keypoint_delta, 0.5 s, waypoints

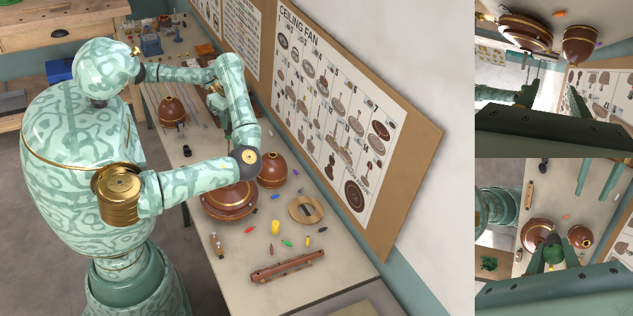R -32 820 1011, -3 100 6, 64 -2 77, 31. L -18 920 1150, 43 30 -85, 89 0 45, 55. Base. Camera 1103, 0 70 72, 100 1 0

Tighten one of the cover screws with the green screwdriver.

R504537501523500489493502485 L500500500 B500500500
